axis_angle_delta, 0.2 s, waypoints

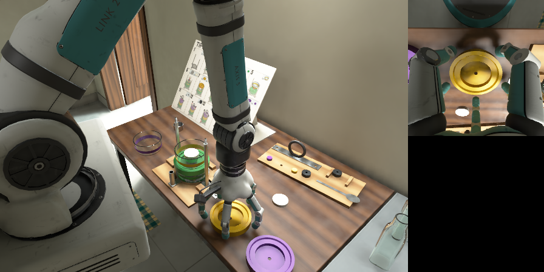R 406 61 786, 0 0 -100, 67 75 0, 119, tips 0 -68 147, 64 -21 147, 39 54 147, -40 55 147, -65 -21 147. Base. Camera 132 -368 1384, 35 74 -57, 89 -45 -3

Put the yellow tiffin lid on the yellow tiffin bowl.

position: -0.1 -0.1 -1.0; rotation: 0.01 -0.54 0.84 0.2; gripper: 12.0; thumb: 0.0 0.0 0.0; index: 0.0 0.0 0.0; middle: 0.0 0.0 0.0; ring: 0.0 0.0 0.0; little: 0.0 0.0 0.0
base: 0.0 0.0 0.0
